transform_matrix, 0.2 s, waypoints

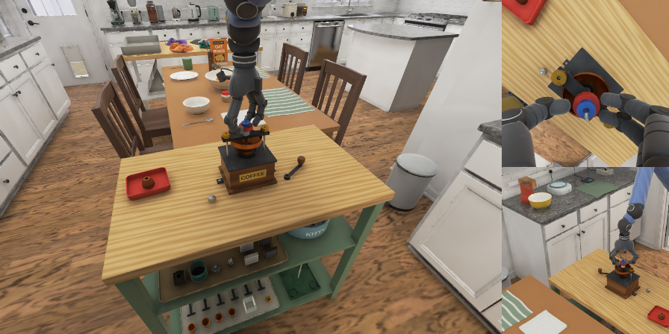R 760 -17 190, 0 0 -100, 83 -55 0, 45, tips 0 -35 158, 15 33 160, -15 33 160. Base. Head -3 38. Camera 142 -6 525, 79 -3 -62, -4 -100 0
matrix: 0.553 0.833 -0.004 0.760 0.833 -0.553 -0.003 -0.017 -0.004 -0.002 -1.000 0.190; gripper: 0.045; thumb: 0.000 -0.035 0.158; index: 0.015 0.033 0.160; middle: -0.015 0.033 0.160
base: 0.000 0.000 0.000
head: -0.044 0.660

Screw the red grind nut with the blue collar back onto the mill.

matrix: 0.558 0.830 -0.003 0.760 0.830 -0.558 -0.003 -0.017 -0.004 -0.001 -1.000 0.190; gripper: 0.035; thumb: 0.000 -0.028 0.159; index: 0.015 0.028 0.160; middle: -0.015 0.028 0.160
head: -0.041 0.661
